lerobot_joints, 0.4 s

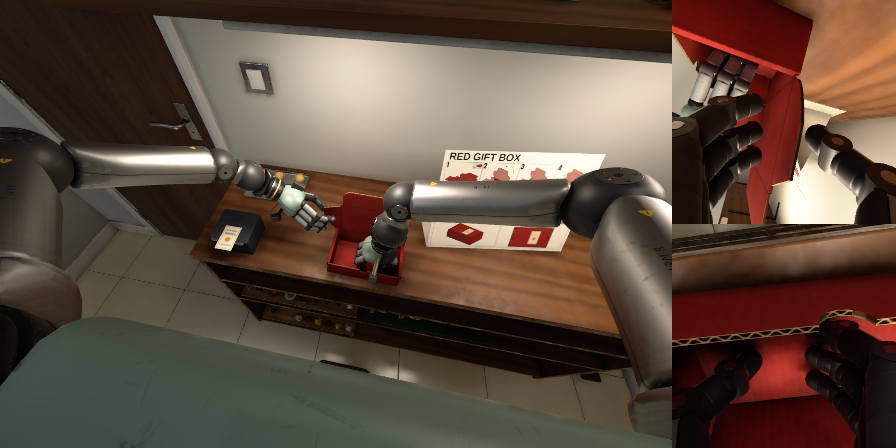R joints 81 17 -111 98 -63 -19 81, 477 -31 22, 14 5 -99, 4 100 6, 32, tips 0 -26 144, 23 23 146, 0 24 147, -23 24 147. L joints 84 52 -116 93 -17 33 -23, 544 126 125, 5 -82 -57, 96 19 -19, 32, tips 0 26 145, 23 -24 147, 0 -24 147, -23 -24 146. Torso joints 840. Base. Head 11 55. Camera 122 15 706, 56 11 -82, 19 -98 0
{"right_j1.pos": 80.8, "right_j2.pos": 16.7, "right_j3.pos": -111.1, "right_j4.pos": 97.7, "right_j5.pos": -62.9, "right_j6.pos": -19.4, "right_j7.pos": 81.4, "right_grip.pos": 25, "right_thumb_x.pos": 0.0, "right_thumb_y.pos": -25.9, "right_thumb_z.pos": 144.5, "right_index_x.pos": 23.0, "right_index_y.pos": 22.9, "right_index_z.pos": 145.9, "right_middle_x.pos": 0.0, "right_middle_y.pos": 23.6, "right_middle_z.pos": 146.6, "right_ring_x.pos": -23.0, "right_ring_y.pos": 23.6, "right_ring_z.pos": 146.6, "left_j1.pos": 83.6, "left_j2.pos": 52.4, "left_j3.pos": -116.4, "left_j4.pos": 93.0, "left_j5.pos": -17.1, "left_j6.pos": 32.7, "left_j7.pos": -22.5, "left_grip.pos": 25, "left_thumb_x.pos": 0.0, "left_thumb_y.pos": 25.6, "left_thumb_z.pos": 145.0, "left_index_x.pos": 23.0, "left_index_y.pos": -24.0, "left_index_z.pos": 146.7, "left_middle_x.pos": 0.0, "left_middle_y.pos": -23.9, "left_middle_z.pos": 146.5, "left_ring_x.pos": -23.0, "left_ring_y.pos": -24.2, "left_ring_z.pos": 146.3, "t1.pos": 840.4, "forward.pos": 0.0, "left.pos": 0.0, "turn_left.pos": 0.0, "pan.pos": 10.9, "tilt.pos": 55.0}

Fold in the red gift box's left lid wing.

{"right_j1.pos": 79.8, "right_j2.pos": 16.8, "right_j3.pos": -111.6, "right_j4.pos": 96.9, "right_j5.pos": -61.2, "right_j6.pos": -19.6, "right_j7.pos": 80.1, "right_grip.pos": 25, "right_thumb_x.pos": 0.0, "right_thumb_y.pos": -26.6, "right_thumb_z.pos": 145.3, "right_index_x.pos": 23.0, "right_index_y.pos": 24.3, "right_index_z.pos": 146.7, "right_middle_x.pos": 0.0, "right_middle_y.pos": 23.8, "right_middle_z.pos": 146.7, "right_ring_x.pos": -23.0, "right_ring_y.pos": 23.8, "right_ring_z.pos": 146.7, "left_j1.pos": 83.6, "left_j2.pos": 52.2, "left_j3.pos": -116.3, "left_j4.pos": 92.6, "left_j5.pos": -17.2, "left_j6.pos": 32.8, "left_j7.pos": -22.3, "left_grip.pos": 25, "left_thumb_x.pos": 0.0, "left_thumb_y.pos": 25.0, "left_thumb_z.pos": 144.9, "left_index_x.pos": 23.0, "left_index_y.pos": -23.7, "left_index_z.pos": 146.4, "left_middle_x.pos": 0.0, "left_middle_y.pos": -23.1, "left_middle_z.pos": 146.5, "left_ring_x.pos": -23.0, "left_ring_y.pos": -23.8, "left_ring_z.pos": 146.2, "t1.pos": 838.9, "forward.pos": 0.1, "left.pos": 0.2, "turn_left.pos": 0.0, "pan.pos": 10.8, "tilt.pos": 54.8}
